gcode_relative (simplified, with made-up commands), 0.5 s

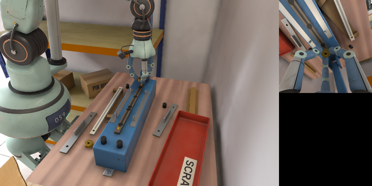R 372 105 119, 0 0 -100, -52 85 0, 19, tips 0 -18 146, 16 9 146, -15 8 146. Base. Camera 570 -490 453, -28 79 -54, 94 33 1

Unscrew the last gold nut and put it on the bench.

G91 G1 X-71.0 Y-9.8 Z8.8 A0.0 B0.0 C0.0 S4.9
